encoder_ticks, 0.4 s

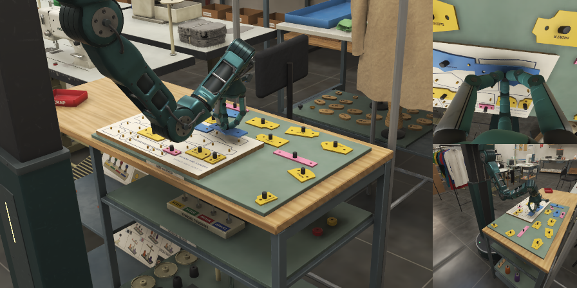R joints -1 26 98 42 -105 132, 509 91 72, -6 6 -100, -34 -94 -4, 7, tips 0 -11 152, 10 6 152, -11 6 152. Torso joints 635. Base. Camera -479 -1097 725, 56 71 -42, 77 -64 -5
2032,2348,3165,2527,853,3546,7,0,-11,152,10,6,152,-11,6,152,635,0,0,2048

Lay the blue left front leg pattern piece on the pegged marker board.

2040,2344,3149,2539,865,3528,0,0,-2,148,0,0,146,0,-3,145,635,0,0,2048
